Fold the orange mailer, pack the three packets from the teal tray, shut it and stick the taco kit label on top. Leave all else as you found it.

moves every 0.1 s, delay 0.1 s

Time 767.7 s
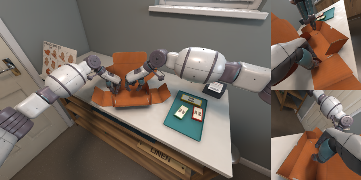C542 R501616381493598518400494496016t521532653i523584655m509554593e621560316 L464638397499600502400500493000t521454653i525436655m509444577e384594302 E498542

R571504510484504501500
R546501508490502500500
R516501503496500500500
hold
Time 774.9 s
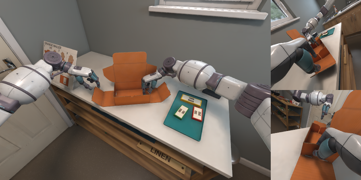C542 R519637395480594474402480503000t521548653i526566655m509556576e611577318 L431619388535594503407535493020t521470653i522414655m509446592e363594283 E498542

L491510503
hold
hold
hold
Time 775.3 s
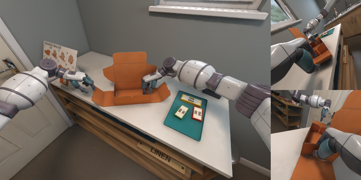C542 R519637394480594474402480503000t521548653i526566655m509556576e611577318 L425625389540592503408540493019t522470653i522414655m509446592e363596281 E498542

hold
L500503502
L500503503
hold
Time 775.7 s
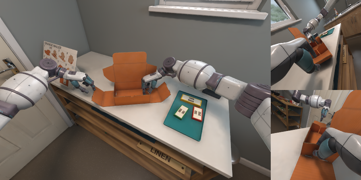C542 R519637394480594474402480503000t521548653i526566655m509556576e611577318 L425625389539592503408539493019t522470653i522414655m509446592e363596281 E498542

hold
hold
L503505501500499499500t500497500i501504500
L505508500500498499500t500496500i501506500
L506510500499498499500t500496500
